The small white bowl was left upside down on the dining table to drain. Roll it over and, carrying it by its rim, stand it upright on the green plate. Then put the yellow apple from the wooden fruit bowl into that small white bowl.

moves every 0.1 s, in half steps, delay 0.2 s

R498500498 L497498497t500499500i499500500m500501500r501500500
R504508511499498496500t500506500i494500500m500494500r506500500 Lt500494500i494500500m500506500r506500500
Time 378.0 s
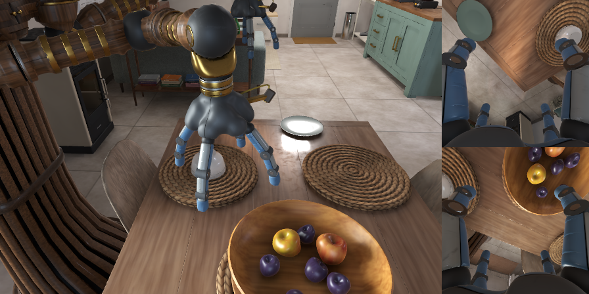C533 R500595379506600502462504408196t500390679i609500679m500609679r391500679e444540466 L524573542501600499502499400195t500610679i610500679m500390679r390500679e439524601

R513520532494492488500t500512500i489500500m500489500r511500500 Lt500488500i488500500m500512500r512500500
R527532555490488481500t500511500i489500500m500489500r511500500 Lt500489500i488500500m500512500r512500500
R537542572487484477500t500508500i489500500m500489500r511500500e453546573 Lt500491500i489500500m500511500r511500500
R544544579486480472500t500505500i489500500m500489500r511500500e444550578 Lt500495500i489500500m500511500r511500500
R548540580485478468500t500505500i489500500m500489500r511500500e441554573 Lt500495500i489500500m500511500r511500500
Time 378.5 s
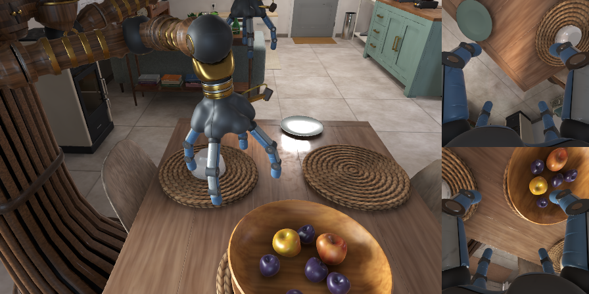C533 R506601387515599498469503405176t500402679i598500679m500598679r402500679e440545473 L524573542501600499502499400175t500597679i597500679m500403679r403500679e439524601

R547534576485480466500t500506500i490500500m500490500r510500500 L497498497t500494500i489500500m500511500r511500500
R545526572486480464500t500507500i496500500m500496500r504500500 Lt500493500i489500500m500511500r511500500
R542518567487478464500t500508500i496500500m500496500r504500500 Lt500492500i489500500m500511500r511500500
R539512562487478464500t500498500i499500500m500498500r501500500 Lt500492500i488500500m500512500r512500500
R536504557487478464500t500506501i483500500m500483500r517500500e445556537 Lt500491500i488500500m500512500r512500500
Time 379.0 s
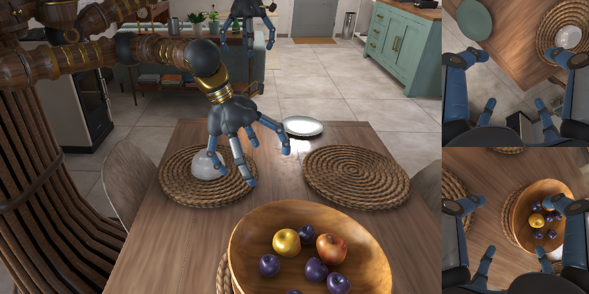C533 R520610408545589490488496401153t500412679i585500679m500585679r415500679e423559493 L524573542501600499502499400148t500587679i580500679m500420679r420500679e439524601

R531498552487478464500t500501500i499500500m500499500r501500500e451554528 Lt500491500i488500500m500512500r512500500
R524492546489478465500t500505500i496500500m500496500r504500500 Lt500491500i488500500m500512500r512500500
R519484541489478465500t500502499i507500499m500507499r493500499 Lt500491500i488500500m500512500r512500500
R515476532490476463500 Lt500490500i488500500m500512500r512500500
R507472524492476463500 Lt500488500i488500500m500512500r512500500
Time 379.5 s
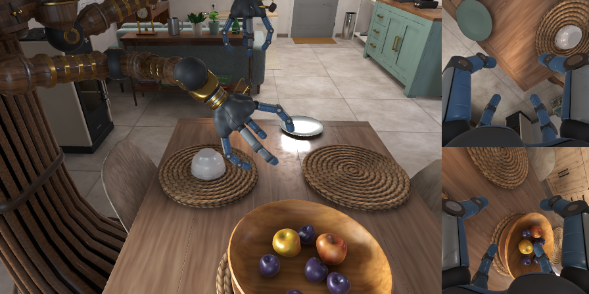C533 R530609424572569493505485401141t500417680i578500679m500578679r422500679e409574502 L524573543501600499502499400116t500573679i563500679m500437679r437500679e439524601

R499466512493474466500m500502500r498500500 Lt500488500i487500500m500513500r513500500
R494458499493474466500 Lt500488500i487500500m500513500r513500500
R488450481495472466500 Lt500487500i487500500m500513500r513500500
R481442465495470468500 Lt500487500i487500500m500513500r513500500
R478434444494466472500e569526438 Lt500487500i494500500m500506500r506500500
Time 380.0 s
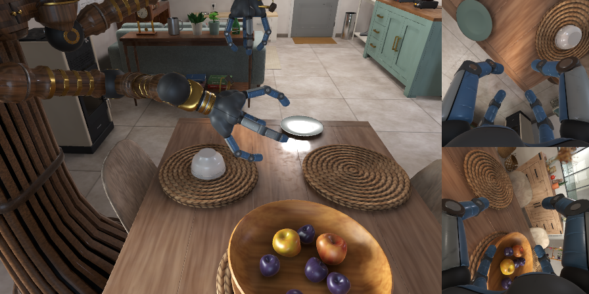C533 R532599429590544508521473406144t500418679i582500678m500582679r418500679e402592501 L524573543501600499502499400079t500555679i544500679m500456679r456500679e439524601

R478428425495464476500e600504418 Lt500487499i494500499m500506499r506500499
R484426416496462483500e625460409 Lt500487500
R492424414492462488500e636406405 Lt500493497i485500495m500515495r515500495
R502426425491462494500e625396401 Lt500498500i498500500m500502500r502500500
R509436443490464500500e599428395 Lt500496499i496500499m500504499r504500499
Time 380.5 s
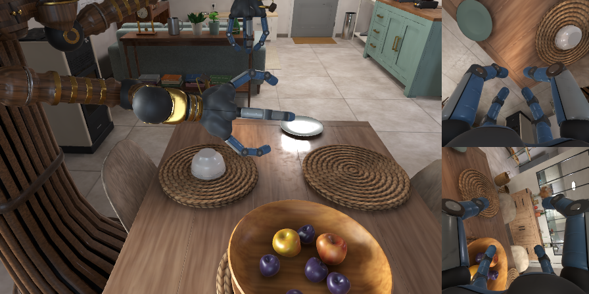C533 R528580413590526534542461418145t500418679i582500678m500582679r418500679e422594483 L524573542501600499502499400047t500534679i533500679m500467679r467500679e439524601

R512452456491476502500e569430421 Lt500486495i487500493m500513493r513500493
R509472469496488501500e540394468 Lt500499500i504500501m500496501r496500501
R503484488498492502500e519370498 Lt500504502i507500503m500493503r493500503
R499490506497492503500e507380504 Lt500507504
R501492506497494503500e502430498
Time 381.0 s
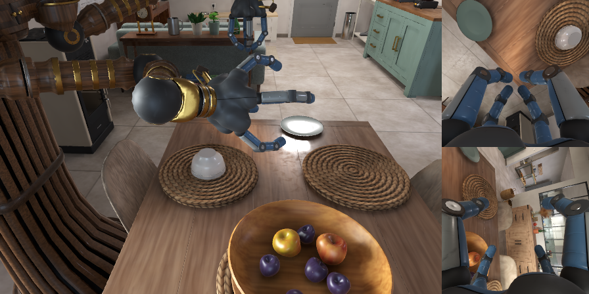C533 R530568402581528552558455432145t500418679i582500678m500582679r418500679e445569464 L524573542501600499502499400032t500527676i524500675m500476675r476500675e439524601

R502492500497494503500
R505492497495494505500
R512486501492488506500e511484480 L499496496
R518486510488482508500e509458479
R521486525484480509500e505462485
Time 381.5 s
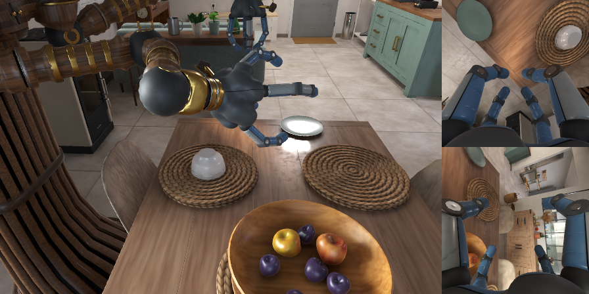C533 R531566403576532556564455438145t500418679i582500678m500582679r418500679e446552463 L524573542501600499502499400043t500532679i531500679m500469679r469500679e439524601

R522490540481478512500e502472492
R523498554479476514500e495468503
R522508566476476515500e490460510
R517516580474476517500e483454519
R511520587472476516500e475448527
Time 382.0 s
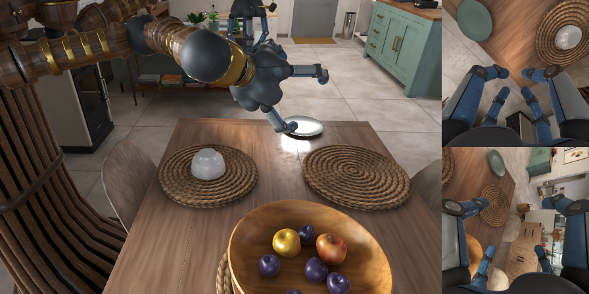C533 R538566415559550564580454462145t500418679i582500678m500582679r418500679e447542460 L524573543501600499502499400043t500532679i531500679m500469679r469500679e439524601

R504528591472478516500e470450532
R497532596469478518500e467460536 L497498497
R487538595467478517500e470492542 L495502497498498502500
R481542592465480517500e475526548 L493508496493498505500
R474546590465480517500e475540550 L491516494484496509500
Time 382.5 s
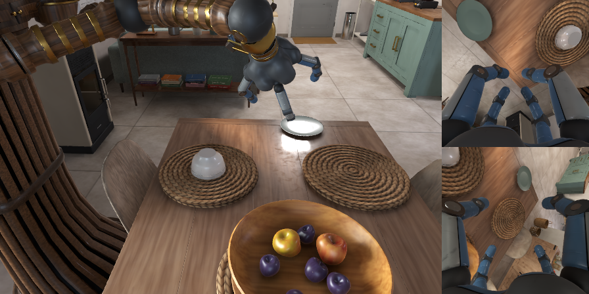C533 R539574440535574558592462493145t500418679i582500678m500582679r418500679e439529469 L524573542501600499503499400043t500532679i531500679m500469679r469500679e439524601

R466550589468482515500 L487526493477494513500
R458552585466482515500 L483534492471492518500
R451552581466482515500 L480538489469490520500
R440554577466484515500e455550554 L480538489469490520500
R431554569464486514500e451544553 L480538489469492520500
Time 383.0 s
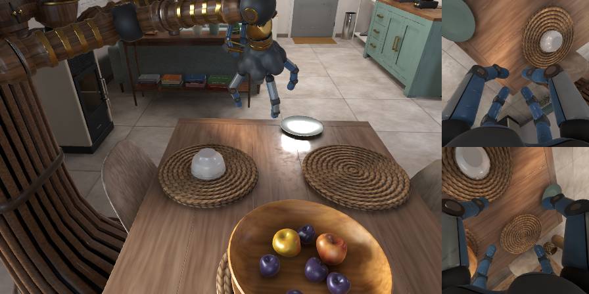C533 R530589464513593535596479520145t500418679i582500678m500582679r418500679e430538484 L521580540490597479509480402043t500532679i531500679m500469679r469500679e439533604

R424552563462486514500e436528555 L480540489467490519500
R418550557462486512500e432530555 L480540489467490521500
R407548551462488512500 L480540489467490521500
R405546542462490512500 L480540489467492519500e495572505
R411540533467492511500e434538539 L480542489467492519500
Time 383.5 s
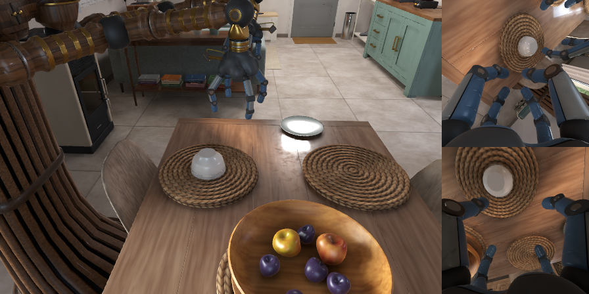C533 R510604481498600502593501536145t500418679i582500678m500582679r418500679e412549501 L516591537475583450524455414043t500532679i531500679m500469679r469500679e438552609

R421532523474494508500e440514532 L480542489467490521500
R442530512482494506500e459516519 L480542487467490521500
R465534500489498504500e480528508 L480542487467490519500
R482548488495500503500e498530500 L480542487469490520500
R488568481 L478544487469490520500
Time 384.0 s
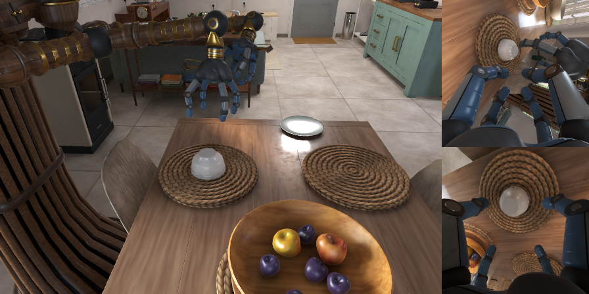C533 R490614488492597477590517541145t500418679i582500678m500582679r418500679e392559513 L510602534467557425542438434043t500532679i531500679m500469679r469500679e434573611

R491578477 L478540487469492520500
R491580477 L480538489471492518500
R492568480e501536494 L483530492476494515500
R493546484 L487520493483496511500
R494522492 L491508494491498504500
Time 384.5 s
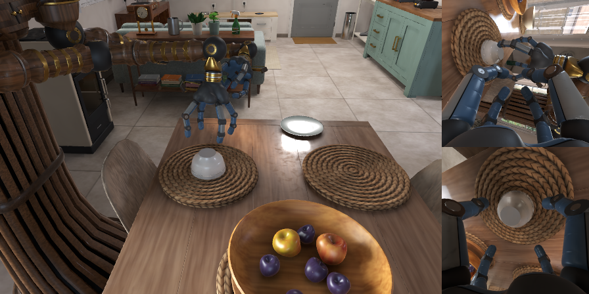C533 R487634483491597476590519540145t500418679i582500678m500582679r418500679e390570513 L506612531466527410559431457043t500532679i531500679m500469679r469500679e426595609

R497506497
hold
R498498498
hold
hold
R497496497 L497498497
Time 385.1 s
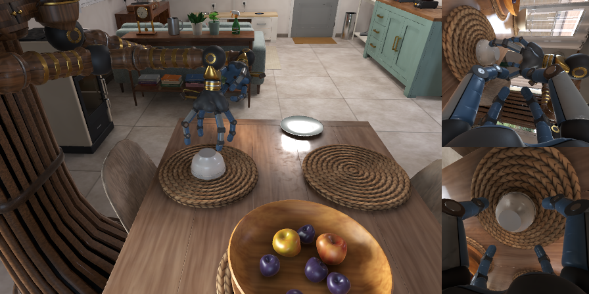C533 R487639481491597476590518540145t500418679i582500678m500582679r418500679e389573512 L504614530467521408561431462043t500532679i531500679m500469679r469500679e424601608

hold
R497496497 L497496497
L497496497
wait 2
R495516493
R495538487
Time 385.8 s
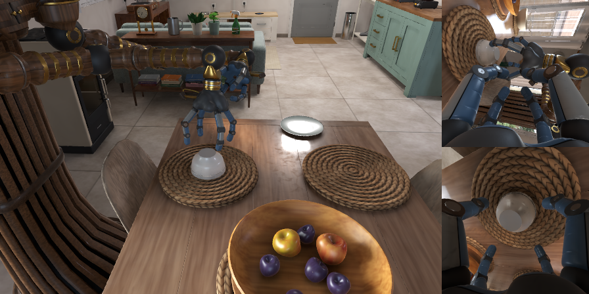C533 R487638481491597476590518540145t500418679i582500678m500582679r418500679e389573512 L504614530467521408561431462043t500532679i531500679m500469679r469500679e424601608

R492556482
R492562482t500503500i496500500m500497500r503500500e500534492
R491558484t500506500i494500500m500495500r505500500e502528492
R493548486t500505500m500495500r505500500e502524492
R494536488i494500500m500495500r505500500e501518494
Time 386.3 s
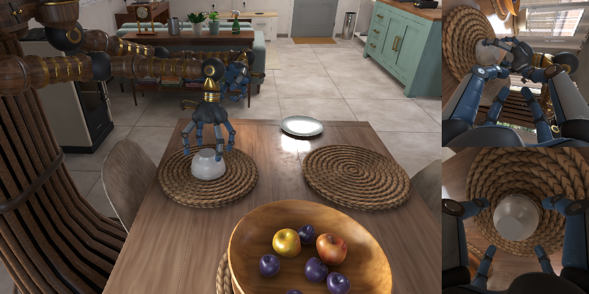C533 R486649478491597476590519540144t500419679i582500678m500582679r418500679e388580511 L504614530467521408561431462043t500532679i531500679m500469679r469500679e424601608

R496526491i494500500m500495500r505500500
R497512495t500501500i495500500m500495500r505500500
R497502497t500502500i495500500m500495500r505500500
Rt500505500i495500500m500495500r505500500
Rt500505500i495500500m500495500r505500500
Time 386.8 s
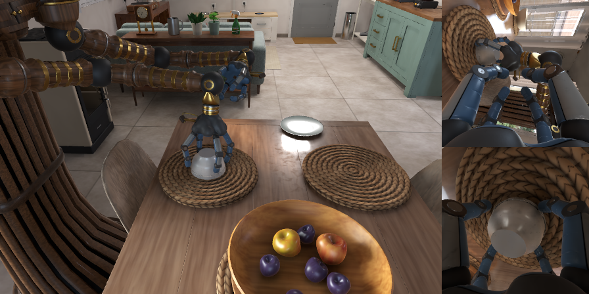C533 R485659476491597476590518540131t500424679i573500678m500574679r426500679e388584510 L504614530467521408561431462043t500532679i531500679m500469679r469500679e424601608

Rt500505500i495500500m500495500r505500500
Rt500505500i500500501m500499500r505500500
Rt500505500m500501500r501500500
Rt500505500m500501500
R498498498t500505500
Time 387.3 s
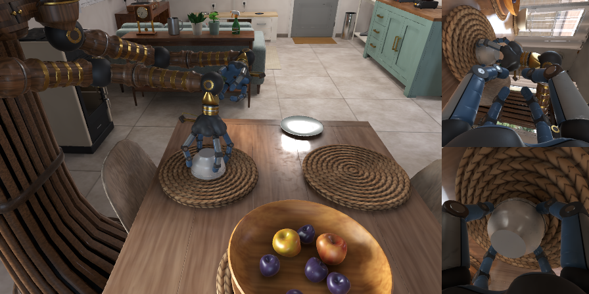C533 R485659476491597476590518540120t500431679i569500679m500570679r432500679e388584510 L504614530467521408561431462043t500532679i531500679m500469679r469500679e424601608

Rt500505500
Rt500501500i499500499m500499500r501500500
Rt500513497i480500496m500480497r520500497
Rt500526493i461500490m500461491r538500490
Rt500536488i449500483m500449483r550500482
Rm500451484r549500483
Rt500534489
R497494495505500497500
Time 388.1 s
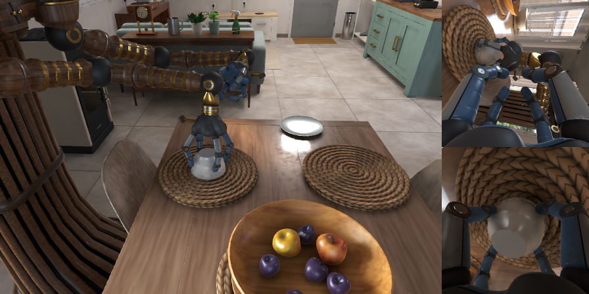C533 R485659476491597476590518540110t500438678i566500678m500568678r435500678e388584510 L504614530467521408561431462043t500532679i531500679m500469679r469500679e424601608

R495490493512500494500i451499484
R494484488520500492500
R493480484527500490500
R492478482531500489500
R492476482533500489500
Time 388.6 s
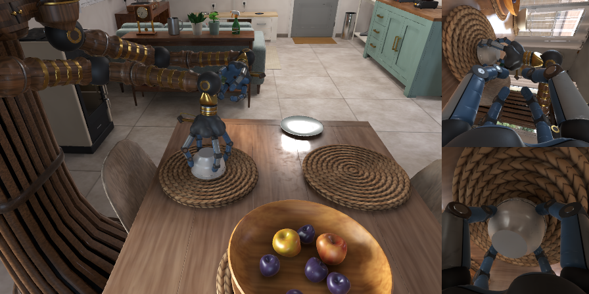C533 R485657475495599485590511541110t500438678i566501678m501568678r435500678e387582511 L504614530467521408561431462043t500532679i531500679m500469679r469500679e424601608

R491480477533500489500e518466500
R491482477533500489500e525464497 L497500495
R489484477533500489500e528472494 L491506484
R489484475533500489500e535474489 L487514468
R489486475533500489500e542476485 L480520451
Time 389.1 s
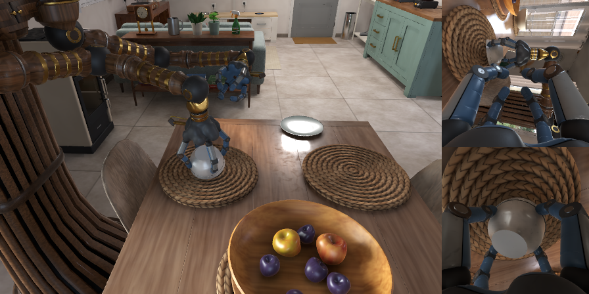C533 R483653471506599516590488542110t500438678i566501678m501568678r435500678e389573512 L504614529467521408561431462043t500532679i531500679m500469679r469500679e424601608

R490490473533500489500e548484480 L475528437
R490492473533500489500e550488476 L474532433
R490492473533500489500e556490471 L474532433
R490494473533500489500i451498484m499451484e561490466 L474532431
R490496473533500489500e571478458 L474532431
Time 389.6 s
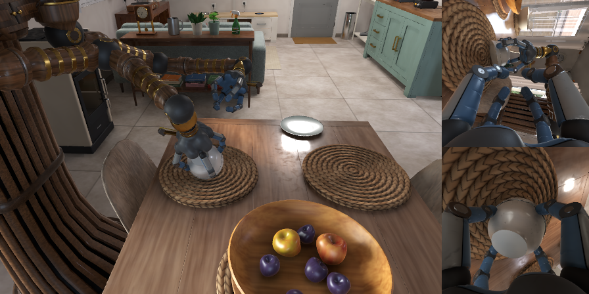C533 R481649466517587546587465534110t500438678i566501678m501568678r435500678e400568508 L499621516466521408561431462043t500532679i531500679m500469679r469500679e421607606

R490498473533500489500e579466450 L474530431
R490500473533500489500e583468441 L473530430
R490500473533500489500e585472431 L474526433
R488502473533498491500e584476425 L476520435
R489504475531498490500e580488417 L477514439
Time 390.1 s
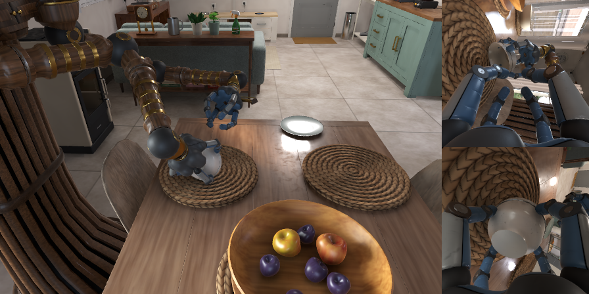C533 R479648460526567570582447520110t500438678i566500678m500567678r435500678e418561496 L493630497466521408561431462043t500532679i531500679m500469679r469500679e419616601

R491506477529500490500e572492418 L478512444
R492504482522500493500e560488423 L480508452
R493500486515498495500e547480437 L486502464
Re524488464 L490500481
L495498495
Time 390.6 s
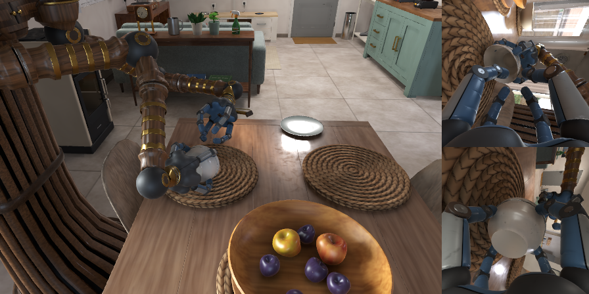C533 R477649455532542585576435504110t500438678i566500678m500567678r435500678e438556476 L487634481466521408561431462043t500532679i531500679m500469679r469500679e419621596

hold
Ri451497484r548501484
L497498495
L492500480500500502500
L486500464498498502500
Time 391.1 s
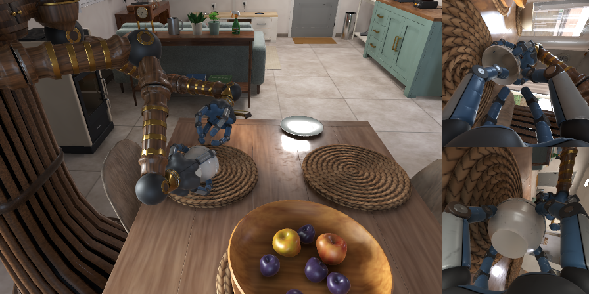C533 R477649454531539586576435502110t500438678i566500678m500567678r435500678e441555472 L486634479467521408561431462043t500532679i531500679m500469679r469500679e419622596

L479500448
L476502441t500497500i497500500m500503500r503500500e508510481
L479502446t500494500i495500500m500505500r505500500e510506484
L483502457i495500500m500505500r505500500e507506485
L485502466t500494500i495500500m500505500r505500500e505506485
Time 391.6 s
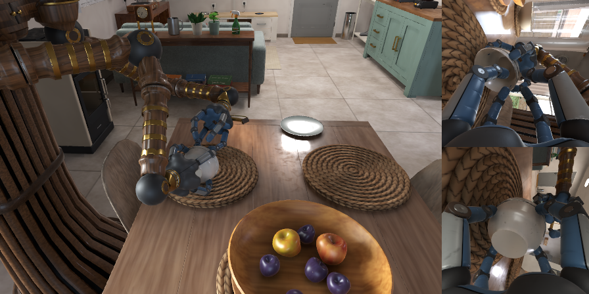C533 R477649454531540586576435503110t500438678i566500678m500567678r435500678e441555472 L482635469467519408562431463043t500531679i531500679m500469679r469500679e419624593

L488500473t500495500i495500500m500505500r505500500e505506487
L491500484t500494500i495500500m500505500r505500500e504504491
Lt500494500i495500500m500505500r505500500e503502495
R498498498 Lt500494500i494500500m500506500r506500500
Lt500494500i494500500m500506500r506500500
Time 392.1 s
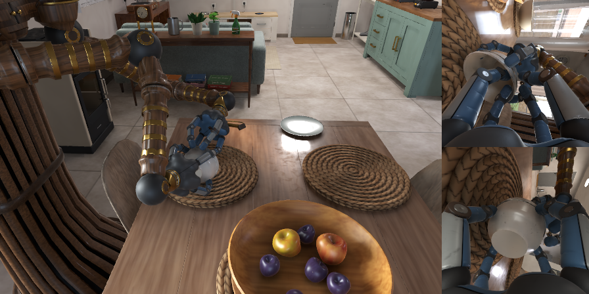C533 R477649454531540586576435503110t500438678i566500678m500567678r435500678e441555472 L479636461467520408562431463026t500522679i524500679m500476679r476500679e420626590

Lt500494500i494500500m500506500r506500500
Lt500494499i494500499m500507499r506500499
Lt500494499i499500499m500507499r506500499
Lt500499499m500504499r506500499
Lt500494497i490500495m499509495r508500496
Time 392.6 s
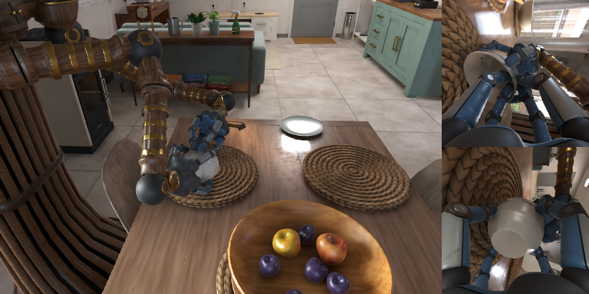C533 R477649454531540586576435503110t500438678i566500678m501567678r435500678e441555471 L479636461467519408562431463010t500513680i517500680m500484680r485500679e420626590

Lt500482488i472501483m499526482r524500483
Ri451496484m498451484 Lt500471479i459501469m499540468r537500469
Lt500469476i458502465m499543463r541500464
Lt500470477i459503466r540500465
L498498500500500500500t500471478i460503467m498542465
Rt500526493i462497490m498462490r537500490
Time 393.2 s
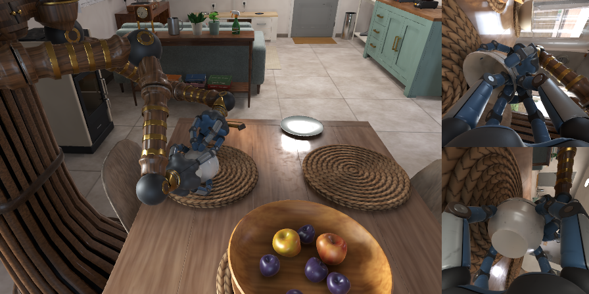C533 R477649454531540586576435503110t500438678i566500678m501567678r435500678e441554472 L479636461467519408562431464002t500510678i513498677m501488678r489500677e420626590

Rt500509498i487499498m499486498r513500498
Rt500499500i501500500m500501500r499500500
Rt500499500i501500500m500501500r499500500
Rt500499500i501500500m500501500r499500500
Rt500499500i501500500m500502500r499500500 Li460504468
Rt500494500i503500500m500504500r496500500 L498496500
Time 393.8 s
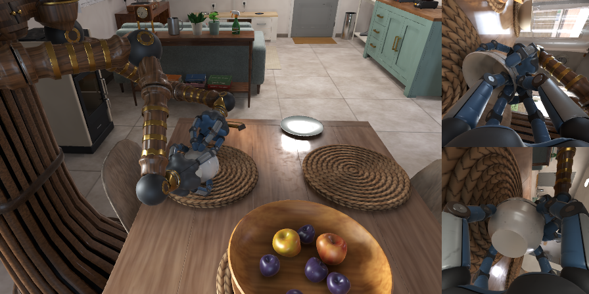C533 R477649454531539587576435502115t500436678i569500679m501570679r433500678e441555471 L479636461467519407562431464002t500510678i512498677m501488678r490500677e420626590

Rt500494500i504500500m499504500
Rm499501500r498500500
Ri501500500m499498500 Li461505468m497541465r540499465
R497498497t500496500i502500500m500501500r497500500 L498496500
R493486484t500495500i503500500m500503500r495500500e513486480 L502488511503502495500e502500498
R487474468e523466462 L509478525508506490500e523468515
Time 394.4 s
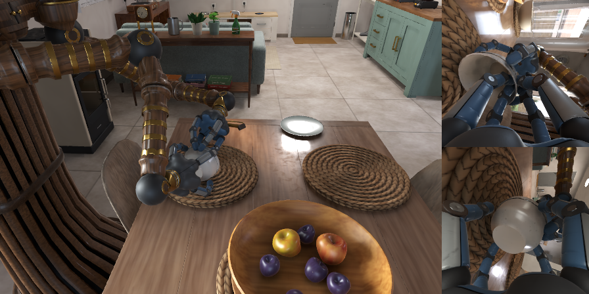C533 R477649454531540586576435503123t500430678i573500679m500573679r430500678e441554471 L479636461467519408562431463002t500510678i512498677m501488678r490501677e420626590

R481460449e531452443 L518470539514510485500i462506469r540499464e539438527
R478452436500500500500e534442430 L529464552517512479500e546426525
R478450423496500501500e533426415 L543464557518514475500e551422518
R478452415491502504500e528416412 L555468555520516476500
R478454407487502505500e516434428 L562474555522516476500
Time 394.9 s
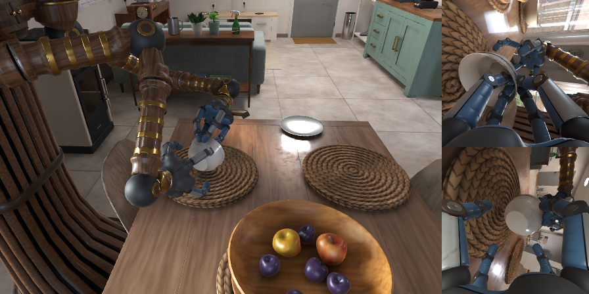C533 R473642444532540586576435502131t500425678i575500679m500575679r425500678e447544460 L484631470465532412551428453002t500510678i512498677m501488678r490501677e426615595

R479458401483502504500e510442439 L564476553520514474500
R479460401481504504500e505444440 L564478553520514474500
R479458399483504504500e505456452 L564478553522514474500i462507470m497540466r541499463
R478462399482502506500e503474460 L562482553522514474500
R479462399480504506500 L564484555522514474500
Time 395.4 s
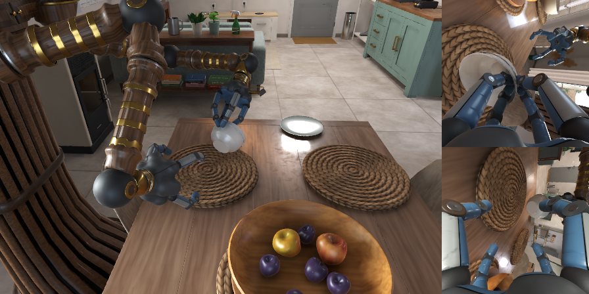C533 R468630419534551579578438507131t500425678i575500679m500575679r425500678e451525441 L501625486464555425526429435002t500510678i512498677m501488678r490501677e439594596

R479460399481504504500 L564488555522514474500
R479460399483504504500e504488464 L562492555523514472500
R479462399483504504500e505488460 L562494555523514472500r542498462
R479462399483504504500e504490462 L562496555522514474500
R479462399481504504500e502492462 L561502557522514474500i463508471m496540467
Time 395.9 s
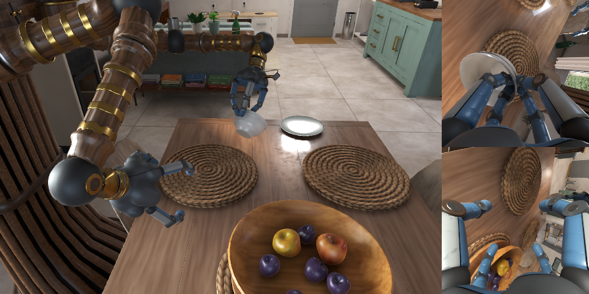C533 R463620391534566567581443514131t500425678i575500679m500575679r425500678e452519431 L519623502471577443500440420002t500510678i512498677m501488678r490501677e448577592

R479462399481504504500e502494462 L561506557523514472500
R479460399481506504500e503496460 L561508559523514472500
R479460399483506504500e503498458 L561510559523514472500
R479462401483504504500e503498460 L562516561523514472500i463509471r542498461
R479464401481504504500e501500457 L562520561523514472500
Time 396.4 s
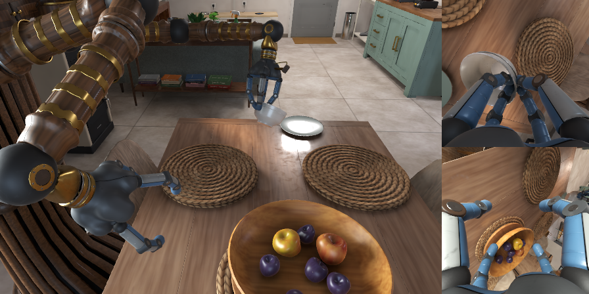C533 R457610364534577553584450520131t500425678i575500679m500575679r425500678e452516420 L537624518484591462476460412002t500510678i512498677m501488678r490501677e453565588

R481464403481504504500e501500459 L562522563521514472500
R480466414483504504500e500502463 L562524563521514472500
R484474433487504503500e500502471 L564524563523514470500r543498460
R490482455491504502500 L564526563523514470500
R495492476 L563528565523514472500
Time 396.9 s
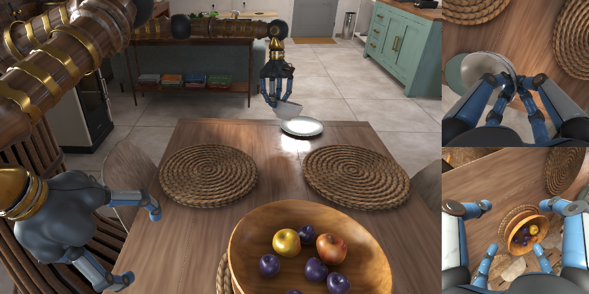C533 R452601337532586539587457524131t500425678i575500679m500575679r425500678e452515408 L556630536503598481457484411002t500510678i512499677m501489678r490501677e455561586

L561532565521514472500i464510472m495539468e504514491
L549542554521514472500e498516502
R496498501 L532552542520512474500e494524509
L513552523515508479500r543497459
L502540509510506484500
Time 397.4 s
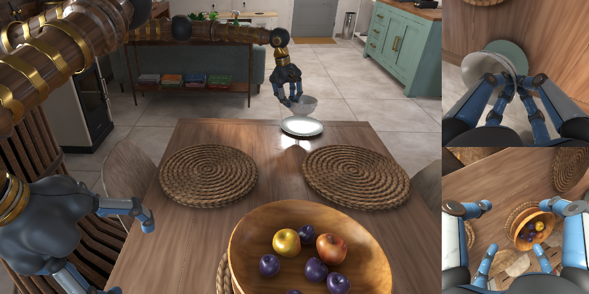C533 R451599331532588535588459524131t500425678i575500679m500575679r425500678e452515404 L574639553526597498445513418002t500510678i512499677m501489678r490501677e455563585

L496524499
hold
L496498499
L496498499500500498500i464511473r544497458
hold
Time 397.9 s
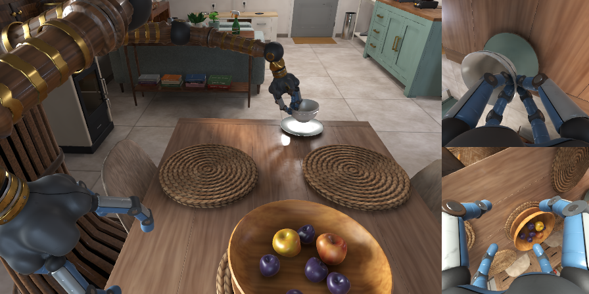C533 R451599331532588535588459524131t500425678i575500679m500575679r425500678e452515405 L577648556536593504443525422002t500510678i512499677m501488678r490501677e453567588

hold
L496496499500500498500
R498500500
Lm494538469r544497457
hold
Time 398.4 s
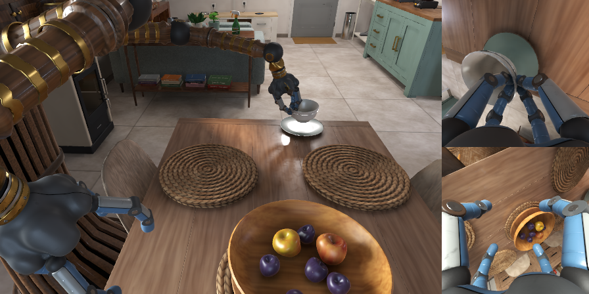C533 R451599331532588535588459524131t500425678i575500679m500575679r425500678e452515405 L576648556536593504443526422002t500510678i512499678m501488678r490501677e453568588

R496500499
hold
L498504500500500500500
L499518504499500504500i465512473r544497456
L499528504496500507500
L498528502497500505500
L496524499499500504500
L498516500
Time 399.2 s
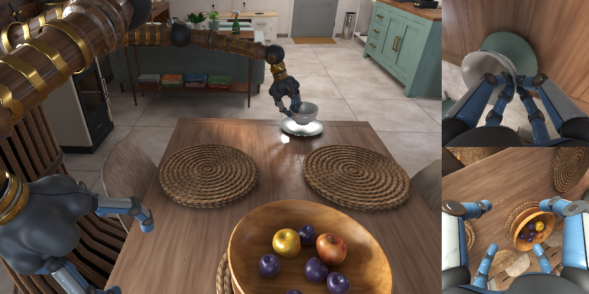C533 R451599331532588535588459524131t500425678i575500679m500575679r425500678e452515405 L577652557533594503442523422002t500510678i512499678m501488678r490501677e454570585

L496508499
L496502501m494537470r545497455
hold
hold
Li466513474
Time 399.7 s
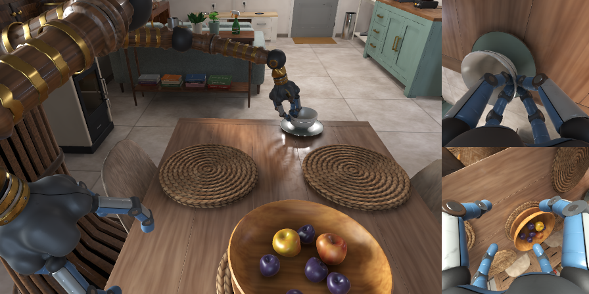C533 R451599331532588535588459524131t500425678i575500679m500575679r425500678e452515405 L577657557531595503442521422002t500510678i512499678m501488678r490501677e455573583

L498498500t500484490i481504489m496520487r526498480
Lt500499500i499500500m500501500r501500500
Lt500501500i501500500m500499500r499500500
Lt500501499i501501499m500499499r499500499
Lt500502499i501501499m499499499r499500499
Lt500502499i502501499m499498499r498500499
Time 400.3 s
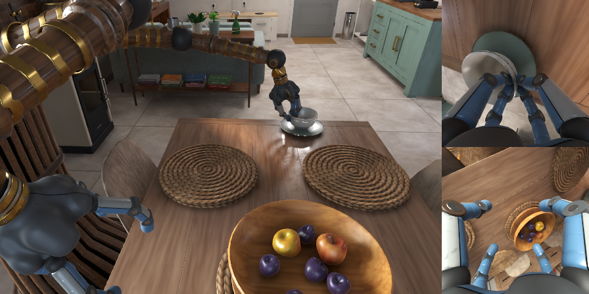C533 R451599331532588535588459524131t500425678i575500679m500575679r425500678e452515405 L577657557531595503442521422006t500512679i514498679m502486679r488501678e455573583

L497498497t500508500i507502500m499494500r494499500
Lt500509500i508503500m499493500r493499501
Lt500506501i507503501
Li502501501m499498501
L496486501t500506501i506500501m500494501r493500501e506492491
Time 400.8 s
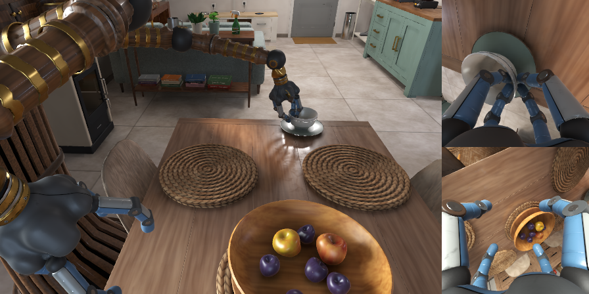C533 R451599331532588535588459524131t500425678i575500679m500575679r425500678e452515405 L577657557531595503442521422019t500519678i520499678m501481678r482500677e455573583

L494466501t500510501i509499501m500490501r489500501e504478499
L489444495t500509500
L484426488r493500500
L480420471498498502500i502500500m500497500
L475430445496496501500t500506500i506500500m500493500r493500500e505468497
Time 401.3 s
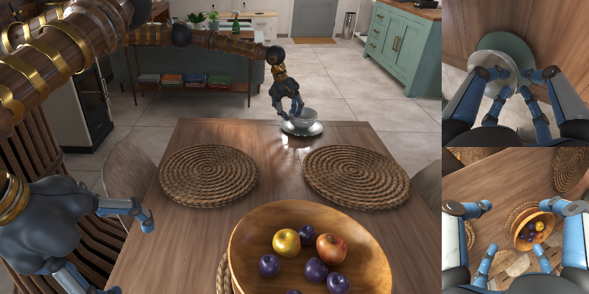C533 R451599331532588535588459524131t500425678i575500679m500575679r425500678e452515405 L576651557531595503442522421039t500530679i530500679m500471679r471500679e454569586

L473446420494496501500t500512500i512500500m500488500r488500500e511470488
L474454406493494503500t500516500i516500500m500484500r484500500
L473462400491494502500t500517500i518500500m500483500r483500500
L473462400491494502500t500511500e520488467
L471464401493494503500m500493500e518484467
